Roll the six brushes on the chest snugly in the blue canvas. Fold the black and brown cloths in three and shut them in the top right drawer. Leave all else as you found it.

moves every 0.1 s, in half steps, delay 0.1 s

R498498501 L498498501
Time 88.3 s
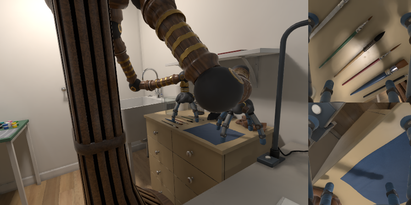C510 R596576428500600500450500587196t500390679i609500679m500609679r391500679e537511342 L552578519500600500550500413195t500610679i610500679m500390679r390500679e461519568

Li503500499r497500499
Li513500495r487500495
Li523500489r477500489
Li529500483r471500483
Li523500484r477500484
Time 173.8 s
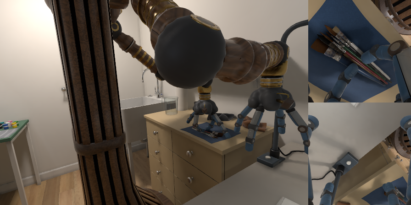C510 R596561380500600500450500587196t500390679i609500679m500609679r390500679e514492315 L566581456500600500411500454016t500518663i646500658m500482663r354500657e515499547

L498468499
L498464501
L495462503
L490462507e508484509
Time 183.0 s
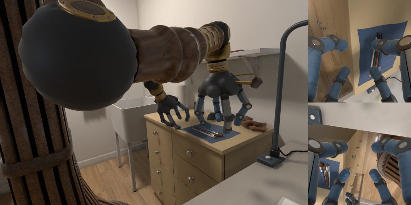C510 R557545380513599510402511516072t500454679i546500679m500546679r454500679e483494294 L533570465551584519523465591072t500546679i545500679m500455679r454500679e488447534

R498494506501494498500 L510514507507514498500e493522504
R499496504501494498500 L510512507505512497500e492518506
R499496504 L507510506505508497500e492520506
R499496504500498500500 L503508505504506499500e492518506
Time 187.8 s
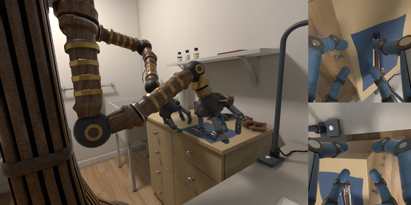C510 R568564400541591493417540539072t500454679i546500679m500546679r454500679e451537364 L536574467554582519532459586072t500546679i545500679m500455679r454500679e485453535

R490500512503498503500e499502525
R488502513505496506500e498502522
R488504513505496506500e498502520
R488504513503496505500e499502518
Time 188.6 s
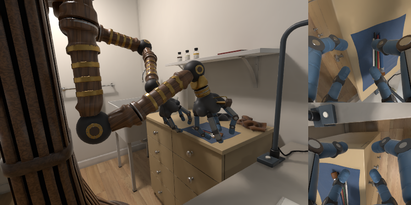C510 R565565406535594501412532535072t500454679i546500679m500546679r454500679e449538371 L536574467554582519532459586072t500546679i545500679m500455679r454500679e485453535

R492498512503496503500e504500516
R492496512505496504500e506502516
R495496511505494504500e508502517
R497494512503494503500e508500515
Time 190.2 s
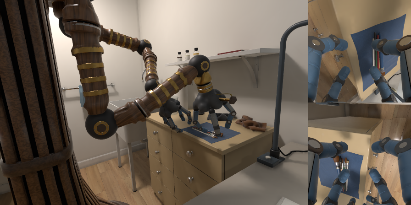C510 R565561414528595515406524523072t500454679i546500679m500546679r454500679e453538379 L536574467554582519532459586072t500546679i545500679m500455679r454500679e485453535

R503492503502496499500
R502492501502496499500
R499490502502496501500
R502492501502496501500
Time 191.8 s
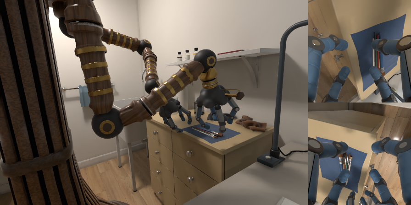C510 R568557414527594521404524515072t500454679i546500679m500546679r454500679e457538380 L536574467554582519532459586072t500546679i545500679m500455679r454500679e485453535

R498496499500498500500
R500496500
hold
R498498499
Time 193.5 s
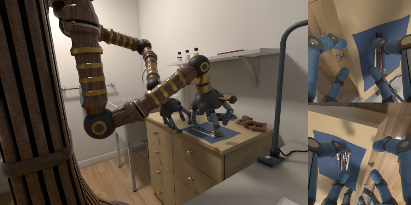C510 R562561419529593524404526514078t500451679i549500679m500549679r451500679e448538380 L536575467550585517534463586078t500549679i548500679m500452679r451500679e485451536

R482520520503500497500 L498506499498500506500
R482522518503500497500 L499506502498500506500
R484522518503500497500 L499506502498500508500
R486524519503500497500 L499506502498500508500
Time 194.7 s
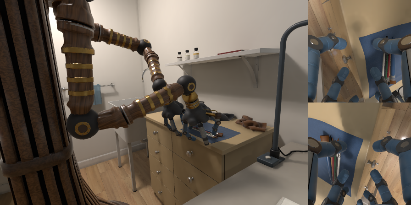C510 R556579431532591527406529515078t500451679i549500679m500549679r451500679e436537380 L536581467540591514538470588078t500549679i548500679m500452679r451500679e485453536

R499520502 L498508501
R500516500 L499508502
R499510502 L499506502
hold
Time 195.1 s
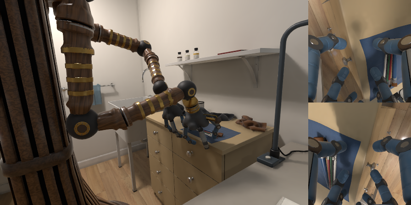C510 R557583431533591527406530515078t500451679i549500679m500549679r451500679e436537379 L536583468540591514538470588078t500549679i548500679m500452679r451500679e485454535

hold
hold
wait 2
Re508502488
hold
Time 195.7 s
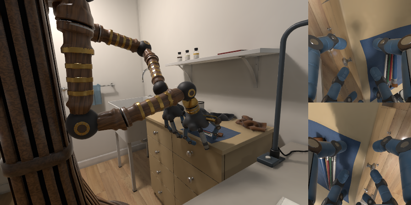C510 R557583431533591527406530515078t500451679i549500679m500549679r451500679e436537378 L536583468540591514538470588078t500549679i548500679m500452679r451500679e485454535

R498498499e511502484
Re511500482
hold
Re510500486
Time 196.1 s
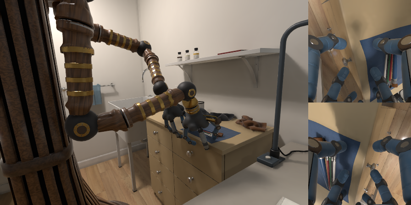C510 R556583431533591527406530515078t500451679i549500679m500549679r451500679e437537375 L536583468540591514538470588078t500549679i548500679m500452679r451500679e485454535

hold
Re510502486
hold
Re510500486
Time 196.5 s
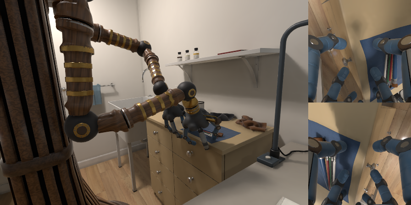C510 R556583431533591527406530515078t500451679i549500679m500549679r451500679e439537372 L536583468540591514538470588078t500549679i548500679m500452679r451500679e485454535

hold
Re513500485
hold
Re510500486
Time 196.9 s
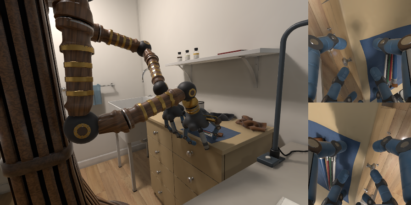C510 R556583431533591527406530514078t500451679i549500679m500549679r451500679e440537369 L536583468540591514538470588078t500549679i548500679m500452679r451500679e485454535

hold
Re512500487
hold
Re512500487
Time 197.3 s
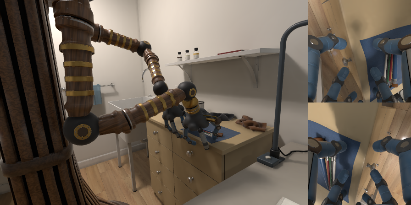C510 R556583431532591527406530514078t500451679i549500679m500549679r451500679e442537366 L536583468540591514538470588078t500549679i548500679m500452679r451500679e485454535

hold
Re513500485
hold
Re512498487
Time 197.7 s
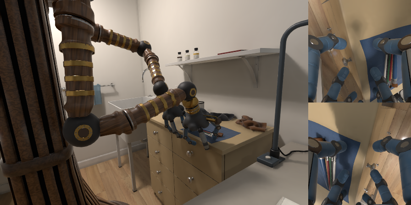C510 R556583431533591527406530514078t500451679i549500679m500549679r451500679e443537363 L536583468540591514538470588078t500549679i548500679m500452679r451500679e485454535

Re513498483
R498500501 L498500499
R498502499 L498502499
R498504499 L498504501
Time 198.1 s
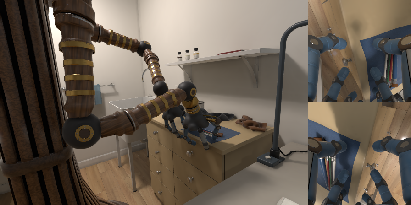C510 R557583431533591527406530515078t500451679i549500679m500549679r451500679e445537360 L537583467540591514538470588078t500549679i548500679m500452679r451500679e485455535

R498506501 L498506501
R498506501 L498506499
R498504501 L498506499e495512503
R496502499 Le489518509
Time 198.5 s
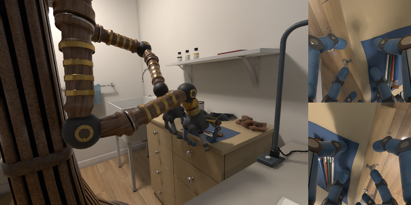C510 R557585431533591527406530515078t500451679i549500679m500549679r451500679e444537360 L537585467540591514538470588078t500549679i548500679m500452679r452500679e484456535

L494502500e486520513
R494500498 L492502498499500502500e489516509
R490500497 L490500497e494508505
R489500495 L488500497
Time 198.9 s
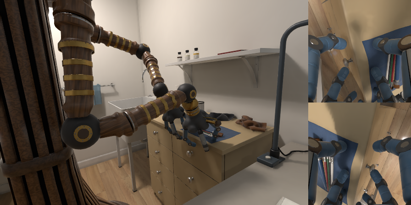C510 R556585431533591527406530515078t500451679i549500679m500549679r450499679e444536359 L536585467540591514538470588078t500549679i548500679m500452679r450502679e482459537

R489500495 L485500494r501498500
R487500494 L485500494
R487500494r502502500 L487500494r502497500
R487500494r502502499 L487500496
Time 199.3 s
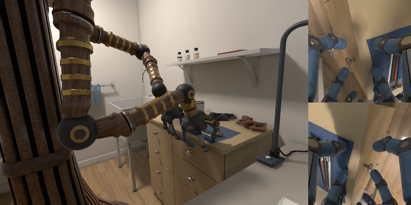C510 R553585430533591527406530515078t500451679i549500679m500549679r450499679e442536357 L534585466540591514538470588078t500549679i548500679m500452679r450501679e482460537

R487500494r502503499 L487500496
R487500494r503503499 L487502494
R487500494 L485502494r503497499
R487500496 L485500494
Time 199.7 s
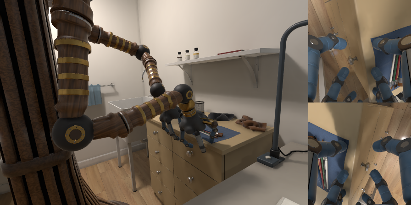C510 R552585428533591527406530515078t500452679i549500679m500549679r451500679e440535354 L532585465540591514537470588078t500549679i548500679m500452679r450501679e481461537

R487500496 L487500494
R485500494 L487500494r503497499
R485500494r502502500 L487500496r503497500
R489500495 L487502496
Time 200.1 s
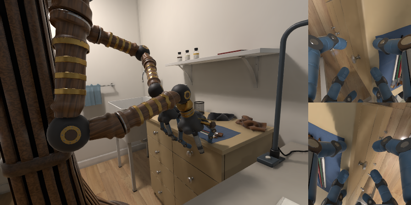C510 R549585427533591527406530515078t500451679i549500679m500549679r452501678e438534352 L529585463540591514538470588078t500549679i548500679m500452679r452499678e481462537

R490498497r501501501 L488500497
R490498497r499499501 L490500497
L494500498r499502500
R496500499 L496498499t500499500r498502500
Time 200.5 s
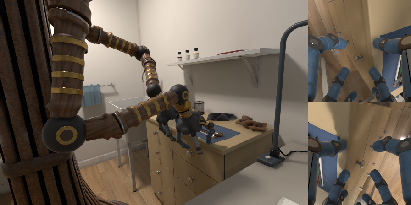C510 R547585426533591527406530515078t500451679i549500679m500549679r452501679e437534351 L527585463540591514538470588079t500550679i548500679m500452679r454498679e481462536

Rr499499500 L496498499r498502500
hold
hold
R498498499
R500494500 L501494502
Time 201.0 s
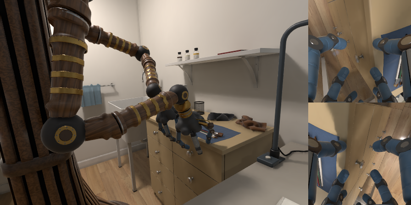C510 R547585426533591527406530514078t500451679i549500679m500549679r451500679e437534351 L527585462539591514538470588078t500549679i548500679m500452679r452500679e481462536

R503488503 L505490504
R508488507 L511488505
R514490508 L514490508
R519494512 L518494511
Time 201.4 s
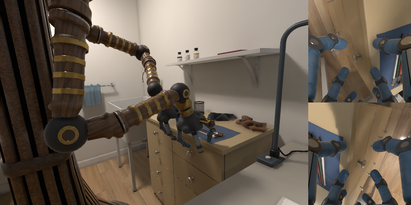C510 R549583427533591527406530515078t500451679i549500679m500549679r451500679e439535353 L529583463539591514538470588078t500549679i548500679m500452679r452500679e482460537

R522496517 L521498514
R523498515 L523498515
R521498513 L521498513e504490499
R514502508 L514502508
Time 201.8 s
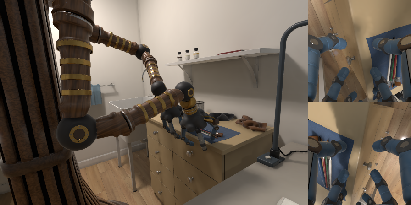C510 R555583430532591527406529515078t500451679i549500679m500549679r451500679e443536358 L535583467539591514538470588078t500549679i548500679m500452679r452500679e482459538

R508506507 L508506507
R505510506 L505510506
R501512502 L501512502
L500508500
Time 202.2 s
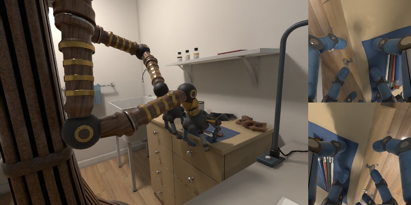C510 R556585431533591527406530515078t500451679i549500679m500549679r451499679e444537360 L537585467540591513538470588078t500549679i548500679m500452679r452501678e482459537

R498506499 L498506501r499500501
Rr500501500
hold
Lr498499502
R498504499
R496504499 L496504501
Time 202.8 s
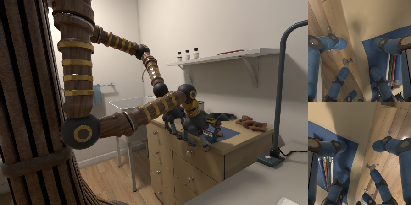C510 R556585431533590528406530515078t500451679i549500679m500549679r451499678e444537360 L536585467541590513538470588078t500549679i548500679m500452679r452501678e482460537

R493504496r499501501 L492506500
R491504495 L490506497r498498502
R489504495 L488504497
R489504495r501504501 L488504497
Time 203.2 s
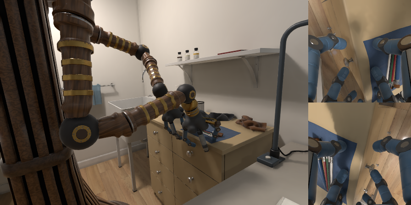C510 R555585431533590527406530515079t500450679i549500679m500549679r450497679e443536358 L535585467541590513537470588078t500549679i548500679m500452679r450503680e481460538

R487502494t500501499 L489504495r500495500
R487502494r503505500 L487504494r501494500
R489504495 L487504494r502493499
R489504495r504506499 L487504494r504493499
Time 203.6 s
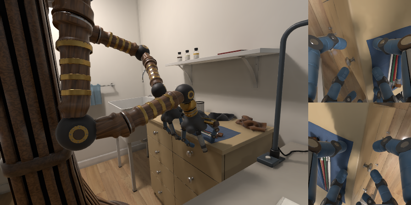C510 R554585430533590528406530515078t500452678i549500679m500549679r448498680e442536357 L534585466541590514537470588078t500549679i548500679m500452679r448502680e481461537

Rr505506499
R492504498t500500501r506506499 L490504497r505494499
R492504498r506506499 Lr506494498
Rr506506498 Lt500500499r506493498
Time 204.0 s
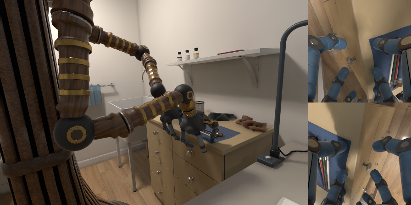C510 R553585429533590528406530515078t500451679i549500679m500549679r449499680e441536356 L533585466541590514537470588078t500549679i548500679m500452679r448501679e481461537

Rr507507498 Lr507494498
Lr507494499
Rt500498500i502500500m500502500r504506499 Lt500503500i504500500m500496500r503495499
R496498499498500499500t500493499i506500500m500506500r499505499 L492500498502502501500t500506501i506500500m500494500r500495499
R496494499501500496500r498505499 L493494496502502499500r499495499
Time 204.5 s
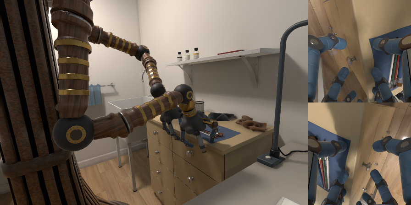C510 R553585429533590528406530515082t500449679i551500679m500551679r451502678e441536355 L533585465541590514537470588083t500552679i551500679m500449679r450498678e481461537

R498490499502500494500t500496500r497503500 L495490494504500495500r498497500
R498488501505500491500r496497501 L499488496505500491500t500501500r497502501
R498494501508500488500t500501500r496495501 L497494497506498487500r497504501
R498500501511502484500 L496500499506498481500r497504501
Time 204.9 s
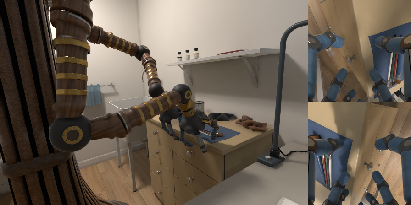C510 R553583429538588530408534516090t500445679i554500679m500554679r447503679e438534352 L533583464545588516536466587089t500555679i554500679m500446679r447496678e481462536

R499502502513502483500 L498504499506498479500e501520484
R499506502513502483500 L500506500508498481500
R499508502513502483500 L502508501508498481500
R499508502513502483500 L502510501508498479500
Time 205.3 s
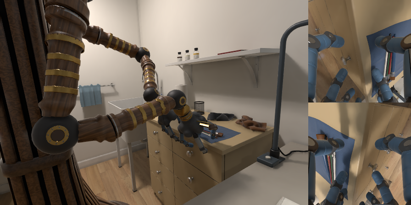C510 R554584430549578538413544522090t500445679i555500679m500555679r445500679e432532345 L534585465558579521528456585089t500555679i554500679m500446679r445499679e481467532

R499510502513502483500 L501510502508498479500
R501510502513502483500 L503508505506498479500
R505510504513502483500 L508510507506498479500
R508510507513500483500 L512512508508500481500e484538489
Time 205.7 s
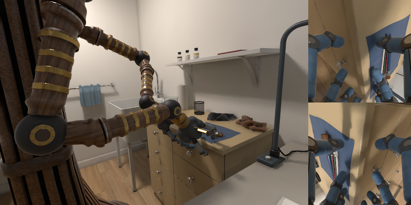C510 R555586431558569543418551527090t500445679i555500679m500555679r445500679e428530341 L535586465568569526521449583089t500555679i554500679m500446679r445499679e480474528

R507512506510500488500 L508512507506500487500e478540498
R501512502504500493500 L505512506503500490500e479534502
R499510502501500496500 L499512504
R499508502 L498510501
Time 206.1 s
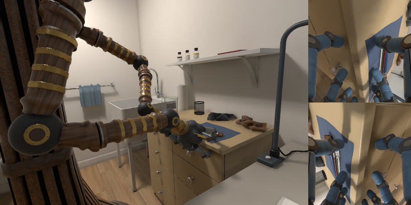C510 R556589432563562547422555530090t500445679i555500679m500555679r445500679e427529340 L538589467573562528516444582089t500555679i554500679m500446679r445499679e477481528

R498504501
L498500499
hold
hold
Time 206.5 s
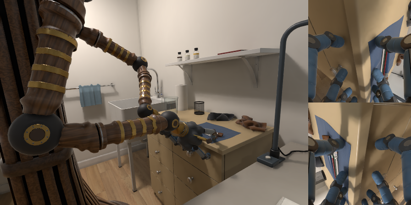C510 R556590432563562547423556530090t500445679i555500679m500555679r445500679e427529341 L538590467574562528516444582090t500555679i554500679m500446679r445500679e476481527

hold
R496498499 L496500499r501500499
R494498498 L494500498
R492498498 L492498498
R492498498 L490498497r501499500
R492500498 L492500498
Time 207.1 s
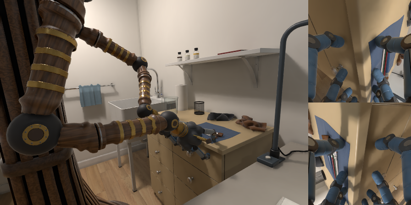C510 R556590431563562547422556530090t500445679i555500679m500555679r445500679e426529340 L537590466573562528516444582090t500555679i554500679m500446679r445500678e476482527

R493500496 L492500498
R493498496 L492498498
R492498498 L492498498
R492498498 L492500498
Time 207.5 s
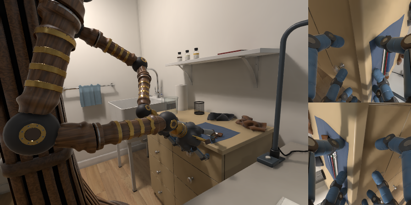C510 R554590431563562547423556530090t500445679i555500679m500555679r445500679e426528339 L535590465573562528516444582090t500555679i554500679m500446679r445500679e476482527

R492498498 L492500498
R492498498 L492498498
R494498498 L494498498
L494500498
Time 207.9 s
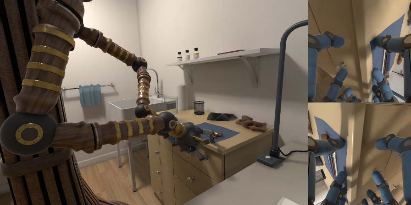C510 R553590430563562547423556530090t500445679i555500679m500555679r445500679e425528338 L534590465574562528516444582090t500555679i554500679m500446679r445500679e476482527

L496500499
hold
R496500501
hold
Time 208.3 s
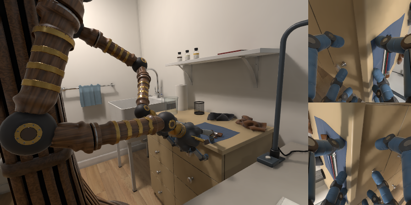C510 R553590430563562547423556530090t500445679i555500679m500555679r445500679e425528338 L534590465574562528516444582090t500555679i554500679m500446679r445501679e476483527

R498498499
R500496500 L498496501
R501494502 L499492502
R505492506 L501492502
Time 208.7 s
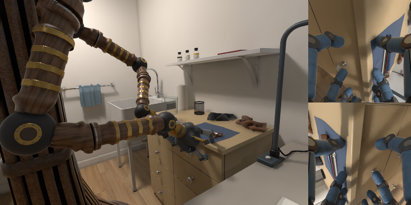C510 R553589430563562547422556530090t500445679i555500679m500555679r445500679e425528338 L534589465573562528516444582090t500555679i554500679m500446679r445500679e476482527

R507494506 L503496503
R508496507 L507498504
R508498507 L508498507
R507500506 L507500506
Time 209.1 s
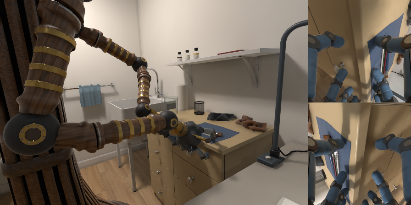C510 R556589432563562547422556530090t500445679i555500679m500555679r445500679e427529340 L536589466573562528516444582090t500555679i554500679m500446679r445500679e476482527

R503502503 L503502505
R501504502 L501504502
R499504502 L499506502
hold
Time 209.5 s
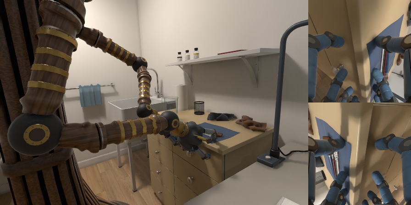C510 R557590432563562547423556530090t500445679i555500679m500555679r445500679e428529340 L537590466574562528516444582090t500555679i554500679m500446679r445500679e476482527

R498502501 Lr500499500
hold
Rr501501500 Lr501499500
R498500501500500500500
Rr502501500
R496500499 L496500499
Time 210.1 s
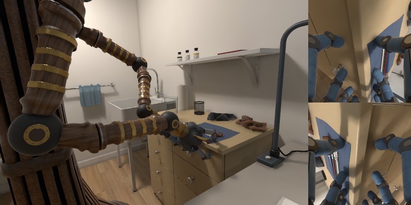C510 R557590432563561548423556531090t500445679i555500679m500555679r444499679e427529340 L537590466574561528516444581090t500555679i554500679m500446679r445501679e476482527

R494500498 L494500498
R492500498t500500501 L492502498t500499499
R492500498 L492500498
R491500495r502502499 L492500498r502498500
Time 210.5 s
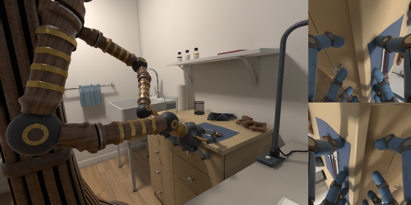C510 R556590432563561548423556531091t500444680i555500679m500555679r445499679e427529340 L536590466574562528516444582090t500555678i554500679m500446679r444501679e476482527

R491500495 L492500498
R491500495t500501499r503502499 L492500498t500499500r503498500
R493500496t500502499 L492500498
R493500496r502502500 L492500498
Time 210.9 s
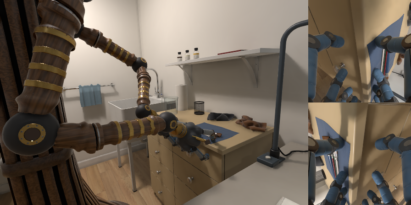C510 R554590431563561548423556531090t500445679i555500679m500555679r445499679e426528339 L535590465574562528516444582090t500555678i554500679m500446679r444501679e476483527

R492500498 L492500498
R492500498r503503500 L492502498t500499501r503497499
R492500498
L494500498r504497499
